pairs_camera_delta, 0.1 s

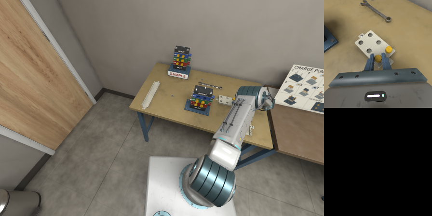R 571 -47 986, -34 -8 94, 86 -42 28, 21. Base. Camera 808, 0 -59 -80

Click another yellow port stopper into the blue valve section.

position x=-32 y=-1 z=-24 rotation rx=+2.9 ry=+2.6 rz=-10.5 grip=-21
